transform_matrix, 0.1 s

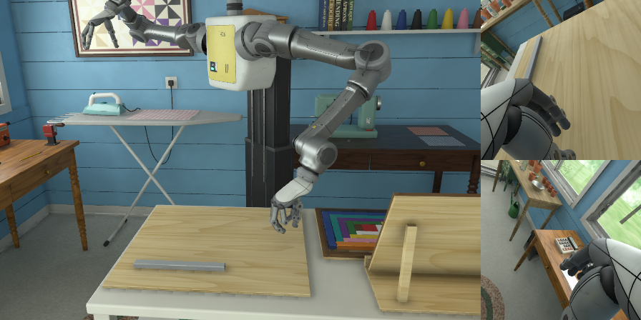R 496 -329 547, 0 0 -100, 100 0 0, 104, tips 9 -10 133, 25 112 135, 7 113 135, -11 113 131. L 273 615 60, -11 1 -99, -98 19 11, 27, tips 15 -29 134, 26 -72 136, 7 -72 136, -11 -43 71. Base. Camera 948 1422 604, -51 -80 -31, -84 54 -2
right matrix: 0.001 1.000 0.000 0.496 1.000 -0.001 -0.004 -0.329 -0.004 0.000 -1.000 0.547; gripper: 0.104; thumb: 0.009 -0.010 0.133; index: 0.025 0.112 0.135; middle: 0.007 0.113 0.135; ring: -0.011 0.113 0.131
left matrix: -0.189 -0.976 -0.108 0.273 -0.982 0.189 0.011 0.615 0.010 0.108 -0.994 0.060; gripper: 0.027; thumb: 0.015 -0.029 0.134; index: 0.026 -0.072 0.136; middle: 0.007 -0.072 0.136; ring: -0.011 -0.043 0.071
base: 0.000 0.000 0.000

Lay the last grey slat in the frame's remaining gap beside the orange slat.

right matrix: 0.001 1.000 0.001 0.494 1.000 -0.001 -0.003 -0.329 -0.003 0.001 -1.000 0.548
left matrix: -0.015 -0.996 -0.084 0.323 -1.000 0.015 0.004 0.608 -0.002 0.084 -0.996 0.060; index: 0.025 -0.072 0.136
base: 0.000 0.000 -0.001
